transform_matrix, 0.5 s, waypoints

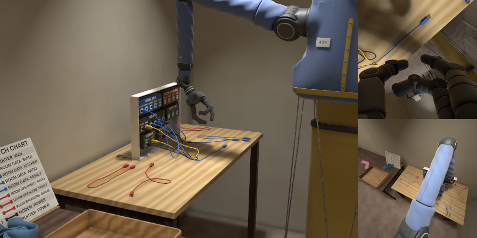R 56 -691 999, 2 67 -74, -76 49 42, 4, tips 0 -31 174, 15 16 177, -15 -25 119. Base. Camera 2125 533 1573, -80 -55 -23, -57 82 0
matrix: -0.647 -0.762 0.018 0.056 -0.558 0.491 0.669 -0.691 -0.519 0.423 -0.743 0.999; gripper: 0.004; thumb: 0.000 -0.031 0.174; index: 0.015 0.016 0.177; middle: -0.015 -0.025 0.119
base: 0.000 0.000 0.000

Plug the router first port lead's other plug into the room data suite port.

matrix: -0.217 -0.901 -0.374 0.030 -0.844 -0.019 0.536 -0.676 -0.491 0.432 -0.756 0.978; index: 0.015 0.015 0.177
base: 0.000 0.000 0.001
